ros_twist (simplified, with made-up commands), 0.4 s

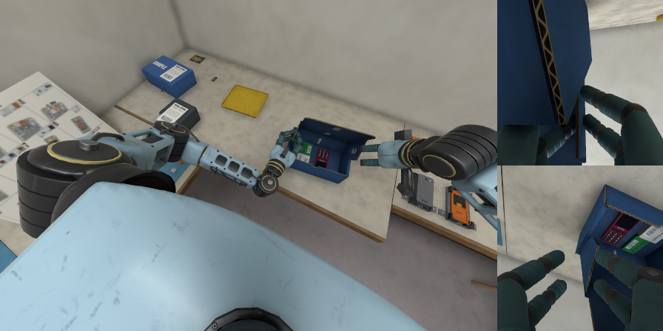R 497 -172 187, 50 11 -86, -45 88 -16, 30, tips 19 -23 131, 19 23 131, -19 23 131, -19 -23 131. L 508 62 112, 100 -4 -2, 4 99 13, 0, tips 18 6 129, 19 -8 131, -19 -5 130, -19 9 131. Base. Head 29 63. Camera 109 30 600, 40 22 -89, 48 -88 0

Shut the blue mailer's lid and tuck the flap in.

right_twist: {linear: {x: 0.047, y: -0.044, z: 0.084}, angular: {x: -0.44, y: 0.27, z: 0.86}}
right_gripper: {position: 0.038}
right_thumb: {thumb_x: 0.000, thumb_y: -0.009, thumb_z: 0.000}
right_index: {index_x: 0.000, index_y: 0.010, index_z: 0.000}
right_middle: {middle_x: 0.000, middle_y: 0.007, middle_z: 0.000}
right_ring: {ring_x: 0.000, ring_y: -0.008, ring_z: 0.000}
left_twist: {linear: {x: 0.000, y: 0.000, z: 0.000}, angular: {x: 0.00, y: 0.00, z: 0.00}}
left_gripper: {position: 0.000}
left_thumb: {thumb_x: 0.001, thumb_y: 0.002, thumb_z: 0.002}
left_index: {index_x: 0.000, index_y: 0.000, index_z: 0.000}
left_middle: {middle_x: 0.000, middle_y: 0.000, middle_z: 0.000}
left_ring: {ring_x: 0.000, ring_y: -0.001, ring_z: -0.003}
cmd_vel: {linear: {x: 0.000, y: 0.000}, angular: {z: 0.000}}
head: {pan: 0.00, tilt: 0.00}
